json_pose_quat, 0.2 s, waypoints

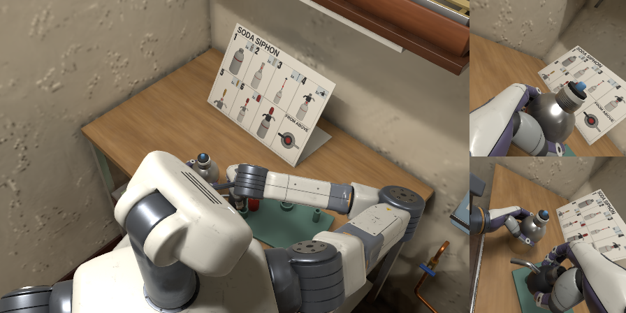R 465 -166 180, 0 -1 -100, 100 2 0, 42, tips 15 17 124, 24 73 125, 6 74 125, -10 42 56, -22 42 51. L 606 -106 105, 25 -93 -26, -97 -26 -1, 71, tips 15 -5 125, 21 -90 126, 4 -91 125, -13 -92 122, -28 -91 109. Base. Camera -269 -41 1240, 63 -10 -77, -17 -99 -1
{"right": {"position": [0.465, -0.166, 0.180], "rotation": [0.003, 0.701, 0.713, -0.004], "gripper": 0.042, "thumb": [0.015, 0.017, 0.124], "index": [0.024, 0.073, 0.125], "middle": [0.006, 0.074, 0.125], "ring": [-0.010, 0.042, 0.056], "little": [-0.022, 0.042, 0.051]}, "left": {"position": [0.606, -0.106, 0.105], "rotation": [0.366, 0.629, -0.485, 0.484], "gripper": 0.071, "thumb": [0.015, -0.005, 0.125], "index": [0.021, -0.090, 0.126], "middle": [0.004, -0.091, 0.125], "ring": [-0.013, -0.092, 0.122], "little": [-0.028, -0.091, 0.109]}, "base": [0.000, 0.000, 0.000]}

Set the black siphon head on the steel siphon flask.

{"right": {"position": [0.483, -0.158, 0.211], "rotation": [0.003, 0.637, 0.771, -0.004], "gripper": 0.027, "thumb": [0.016, 0.040, 0.119], "index": [0.023, 0.062, 0.123], "middle": [0.006, 0.063, 0.122], "ring": [-0.010, 0.043, 0.055], "little": [-0.021, 0.041, 0.052]}, "left": {"rotation": [0.367, 0.630, -0.484, 0.484], "gripper": 0.056, "thumb": [0.015, -0.031, 0.124], "index": [0.021, -0.078, 0.126], "middle": [0.004, -0.085, 0.124], "ring": [-0.013, -0.086, 0.122], "little": [-0.028, -0.090, 0.109]}}
